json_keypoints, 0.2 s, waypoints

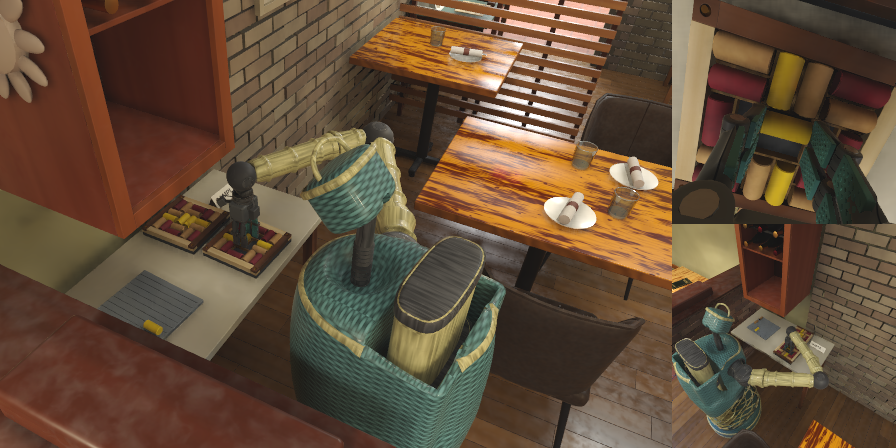R 578 -202 50, -1 1 -100, 10 -99 -1, 48. Base. Camera -338 755 1202, 40 -66 -64, -83 -55 5
{"arm": {"points": [579.3, -202.8, 170.3, 575.0, -168.5, 50.5, 581.8, -235.8, 50.1]}, "base": [0.0, 0.0, 0.000]}

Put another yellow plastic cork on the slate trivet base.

{"arm": {"points": [579.5, -201.6, 169.5, 574.8, -163.3, 49.4, 582.7, -240.7, 49.6]}}
